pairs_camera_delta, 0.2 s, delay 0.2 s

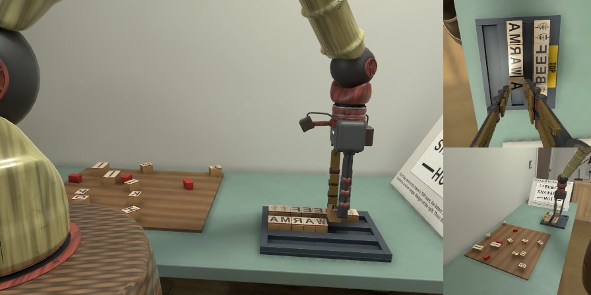R 246 116 809, -1 97 24, 12 -24 96, 33. Base. Camera 386, 0 -97 -25

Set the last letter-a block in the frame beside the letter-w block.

position x=+0 y=+10 z=+2 rotation rx=-0.1 ry=+0.4 rz=+0.1 grip=-9 | base forward=+0 left=+0 turn_left=+0.0
